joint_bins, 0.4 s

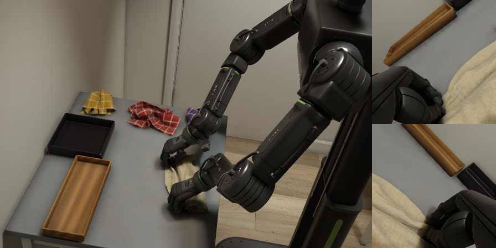R joints 38 22 -97 76 -5 -43 90, 434 -32 11, 1 6 -100, 97 24 3, 0, tips 13 40 101, 18 48 104, 3 47 103, -11 46 102, -23 47 92. L joints 34 32 -101 89 -9 -66 118, 383 126 11, 4 -4 -100, -97 -25 -3, 0, tips 13 -39 102, 18 -48 104, 3 -46 103, -11 -45 102, -23 -47 92. Torso joints 912. Base. Camera 336 1093 1111, 5 -78 -63, -98 -15 11

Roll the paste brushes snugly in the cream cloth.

128 128 128 128 127 128 128 0 128 129 128 127 127 128 129 127 128 128 127 128 128 127 128 128 128 128 128 128 128 128 0 128 127 127 128 128 128 128 129 127 128 128 128 128 128 128 128 128 128 128
